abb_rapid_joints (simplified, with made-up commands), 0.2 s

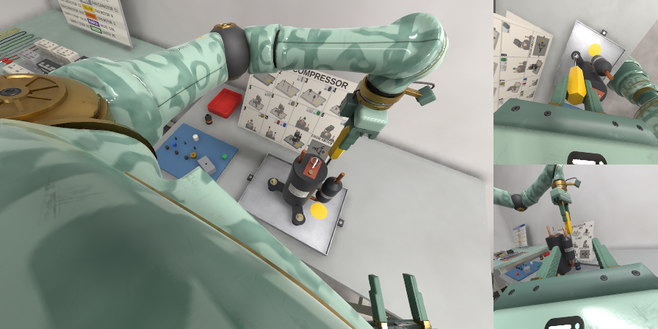R joints -34 11 3 113 151 -62 74, 293 -162 215, 68 69 25, 71 -70 1, 60. L joints 80 22 -74 94 122 -127 -129, 467 80 298, 1 1 -100, -89 -45 -1, 29. Torso joints 404. Base. Head 44 59. Camera 93 47 665, 37 36 -86, 69 -72 0
T_ROB_R: MoveAbsJ [-33.8,11.5,3.5,112.6,150.5,-62.0,73.9], v10, fine, tool0;
T_ROB_R: g_MoveTo 60.0;
T_ROB_L: MoveAbsJ [79.5,22.0,-73.8,94.4,121.7,-127.2,-128.7], v10, fine, tool0;
T_ROB_L: g_MoveTo 28.5;
Set_torso [404.1];
Set_base [0.0,0.0,0.0];
Set_head [44.0,59.0];

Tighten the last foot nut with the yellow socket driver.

T_ROB_R: MoveAbsJ [-33.8,11.5,3.5,112.5,150.6,-62.1,73.9], v10, fine, tool0;
T_ROB_L: MoveAbsJ [76.2,21.1,-69.2,94.3,122.3,-132.5,-153.3], v100, fine, tool0;
T_ROB_L: g_MoveTo 25.5;
Set_base [0.3,0.0,0.0];
Set_head [43.9,59.0];
